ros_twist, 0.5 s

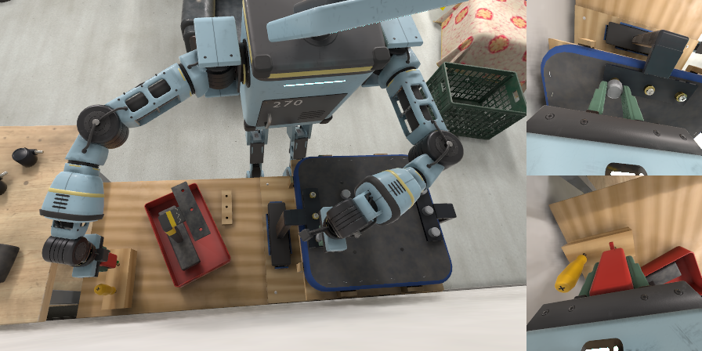R 445 -664 893, 1 0 -100, -100 10 -1, 42. L 495 -8 1010, 0 -1 -100, -99 10 0, 27. Base. Camera 623 -269 1836, -38 13 -91, 16 98 7

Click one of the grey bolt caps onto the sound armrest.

right_twist: {linear: {x: 0.001, y: 0.000, z: -0.024}, angular: {x: 0.00, y: 0.00, z: 0.00}}
right_gripper: {position: 0.072}
left_twist: {linear: {x: 0.000, y: 0.000, z: -0.046}, angular: {x: 0.00, y: 0.00, z: 0.00}}
left_gripper: {position: 0.000}
cmd_vel: {linear: {x: 0.000, y: 0.000}, angular: {z: 0.000}}
